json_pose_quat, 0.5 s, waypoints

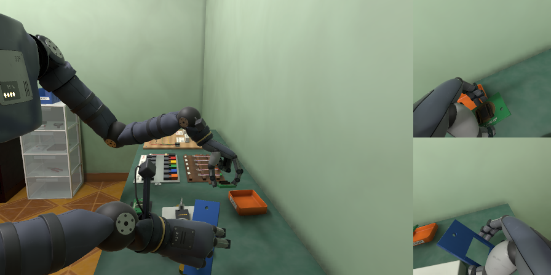R 552 -142 101, 21 77 -60, 96 -26 0, 51, tips 15 12 124, 24 78 126, 7 78 125, -10 42 56, -22 41 51. L 628 121 113, 4 -28 -96, -99 -13 0, 43, tips 15 -16 124, 24 -74 126, 6 -74 125, -10 -41 57, -22 -41 51. Base. Camera 519 -660 446, 6 97 -24, 100 -5 4
{"right": {"position": [0.552, -0.142, 0.101], "rotation": [0.269, -0.711, -0.544, -0.355], "gripper": 0.051, "thumb": [0.015, 0.012, 0.124], "index": [0.024, 0.078, 0.126], "middle": [0.007, 0.078, 0.125], "ring": [-0.010, 0.042, 0.056], "little": [-0.022, 0.041, 0.051]}, "left": {"position": [0.628, 0.121, 0.113], "rotation": [0.092, 0.743, -0.655, 0.108], "gripper": 0.043, "thumb": [0.015, -0.016, 0.124], "index": [0.024, -0.074, 0.126], "middle": [0.006, -0.074, 0.125], "ring": [-0.010, -0.041, 0.057], "little": [-0.022, -0.041, 0.051]}, "base": [0.000, 0.000, 0.000]}

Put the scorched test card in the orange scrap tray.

{"right": {"position": [0.552, -0.142, 0.102], "gripper": 0.036, "thumb": [0.017, 0.036, 0.121], "index": [0.023, 0.067, 0.124], "middle": [0.006, 0.067, 0.122], "ring": [-0.010, 0.042, 0.057], "little": [-0.021, 0.041, 0.051]}, "left": {"position": [0.706, 0.192, 0.100], "rotation": [0.151, 0.739, -0.631, 0.179], "gripper": 0.028, "thumb": [0.016, -0.034, 0.122], "index": [0.023, -0.064, 0.124], "middle": [0.006, -0.066, 0.123], "ring": [-0.010, -0.043, 0.055], "little": [-0.021, -0.041, 0.051]}}
